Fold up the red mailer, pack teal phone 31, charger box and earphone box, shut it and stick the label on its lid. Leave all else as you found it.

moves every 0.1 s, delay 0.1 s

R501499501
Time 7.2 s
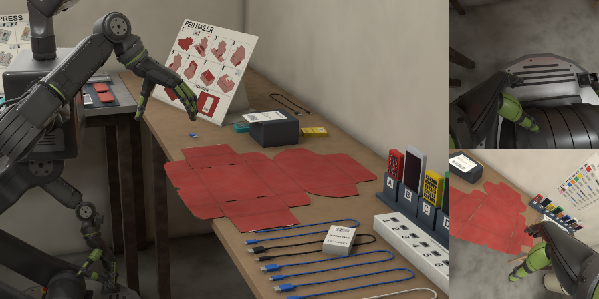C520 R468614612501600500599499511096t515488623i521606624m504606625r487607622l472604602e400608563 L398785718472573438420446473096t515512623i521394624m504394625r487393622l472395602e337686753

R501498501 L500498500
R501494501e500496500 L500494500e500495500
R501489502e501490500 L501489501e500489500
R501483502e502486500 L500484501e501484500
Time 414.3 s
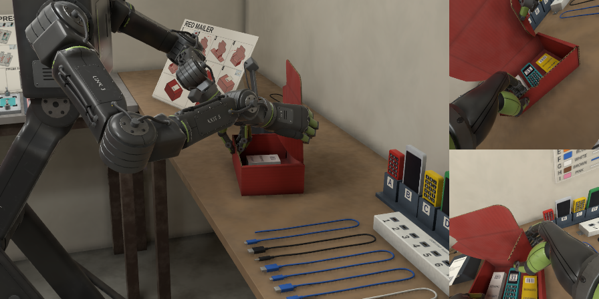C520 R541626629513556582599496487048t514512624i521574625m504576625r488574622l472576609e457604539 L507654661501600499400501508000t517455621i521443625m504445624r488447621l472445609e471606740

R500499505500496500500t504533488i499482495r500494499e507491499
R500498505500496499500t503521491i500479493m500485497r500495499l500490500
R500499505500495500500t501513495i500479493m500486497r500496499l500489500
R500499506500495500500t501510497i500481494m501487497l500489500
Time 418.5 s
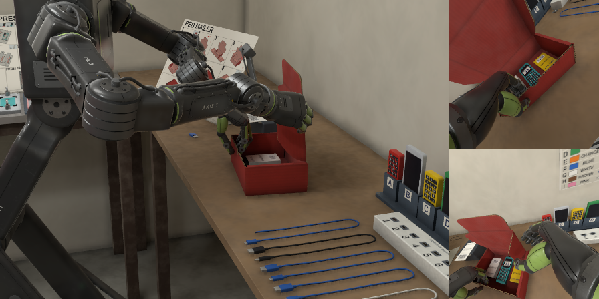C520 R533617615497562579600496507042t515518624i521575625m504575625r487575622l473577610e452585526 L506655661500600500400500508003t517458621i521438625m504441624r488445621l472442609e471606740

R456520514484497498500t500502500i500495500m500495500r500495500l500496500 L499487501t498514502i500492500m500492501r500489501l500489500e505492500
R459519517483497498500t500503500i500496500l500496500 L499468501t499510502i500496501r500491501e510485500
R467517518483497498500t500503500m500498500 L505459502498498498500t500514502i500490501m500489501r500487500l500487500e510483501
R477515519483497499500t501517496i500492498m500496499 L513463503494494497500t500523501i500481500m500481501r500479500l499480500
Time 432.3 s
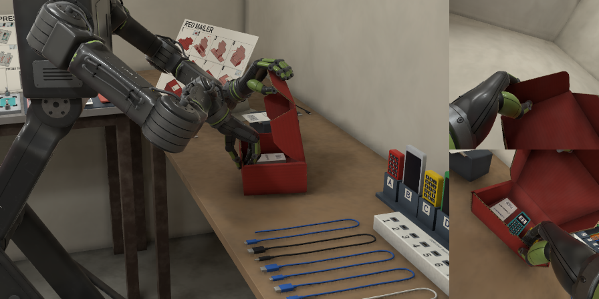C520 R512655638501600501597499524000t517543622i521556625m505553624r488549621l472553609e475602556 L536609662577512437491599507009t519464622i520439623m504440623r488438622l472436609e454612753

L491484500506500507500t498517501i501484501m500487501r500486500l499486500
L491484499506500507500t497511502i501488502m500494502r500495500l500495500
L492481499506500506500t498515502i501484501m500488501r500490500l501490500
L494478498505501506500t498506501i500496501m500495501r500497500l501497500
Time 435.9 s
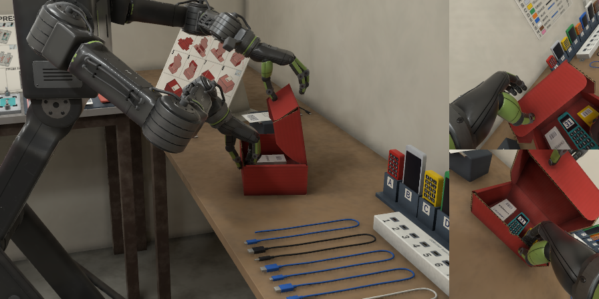C520 R512655638501600501597499524000t517543622i521556625m505553624r488550621l472553609e475602556 L541615660528596494406529516056t513491625i521420626m504420625r488419622l472418610e482583740

L498504499501492508500t504466492i499518496m500510498
L496504498500492505500t505464488i499520495m500513497r500505500l500505500e505497490
L495505498500492504500t503477492i499515496m500509498r500508500l500508500
L495505498500493504500t501492498i500512498m500507500r500512500l500512500
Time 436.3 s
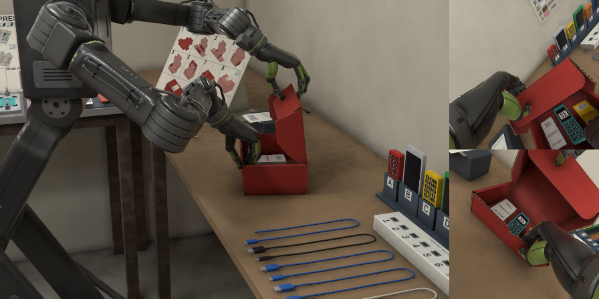C520 R512655638501600501597499524000t517543622i521556625m505553624r488550621l472553609e475602556 L540617660516599499401516504018t516464620i520432624m504430623r488423622l472421610e485581734

L496504499500496503500t500503502i500508499m500503501r500511500l500510500
Lt500506503i500504500m500501501l500507500
Lt500507503i500501501m500498501
Lt500508503i501498501
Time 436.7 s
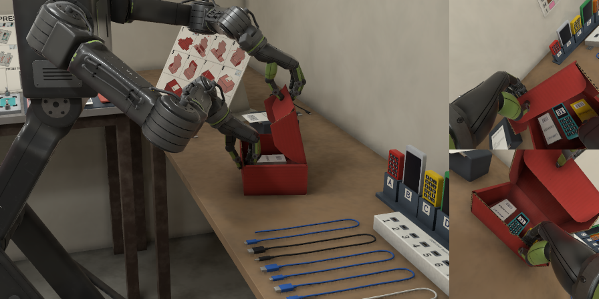C520 R512655638501600501597499524000t517543622i521556625m505553624r488550621l472553609e475601556 L539618659512599500401512498013t515464621i520437623m504435624r488436622l472434610e486581732

Lt500507502i501498501m500498501
Lt499505501i500498501
Lt500503501m500499501
Lt500503500i500499500m500499500
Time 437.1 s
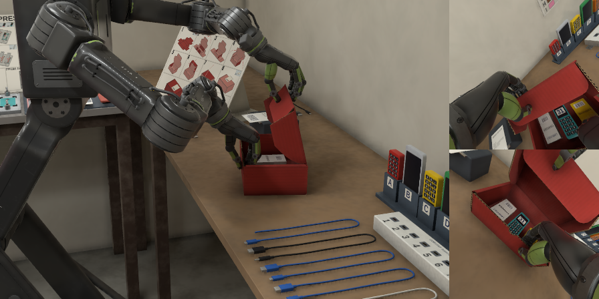C520 R512655638501600501597499524000t517543622i521556625m505553624r488550621l472553609e475601556 L539618659511599500401511498023t515472623i521435625m504433625r488436622l472435610e486581732

Li500499500m500499500
Rt502534479r501495498 Lt500502500
hold
hold
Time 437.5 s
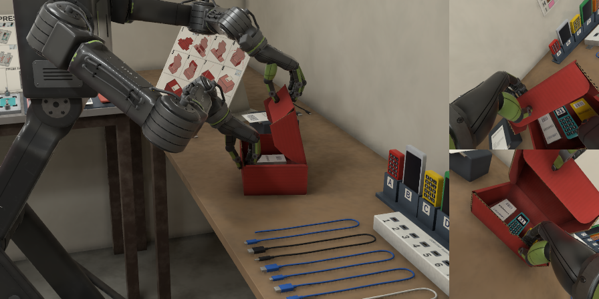C520 R512655638501600501597499524000t517543622i521556625m505553624r488550621l472553609e475601556 L539618659511599500401511498027t515475623i521434625m504432625r488436622l472435610e486581732

R496504498t501525487i499485493m500493497r500497498 L493504500500500498500i500499500
R496500498t500508497i500495498m500498499r500499499 L487508500500500497500t500501501i500498500m500499500r500498500l500497500
Rt500499500i500501500m500501500r500501500l500501500 L484510500500500495500t500502501i500496500m500497500r500494500l500493500
Rt500497500i501503500m500503500r500503500l500504500 L484509500500500494500i500496500m500496500l500491500
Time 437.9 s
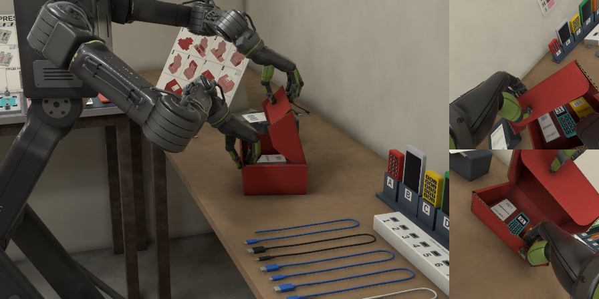C520 R512655638500600500597499524000t517543622i520557625m505554625r488550621l472553609e475601556 L537620659513599500401513498029t515477624i521433625m504432625r488435622l472435610e485582732

Rt500494500i500505500m500505500r500505500l500506500 L487507500t501501500i500497500r500494499
R498497499t499495501i500502500m500503500r500506500l499508500 L492505500500500498500m500499500
R499479500t499488501i500509500m500510500r500514500l499512500 L496504500500500498500r500497499
R499462497t499489502i500511500m499510501l500512500 L496503499r500499500
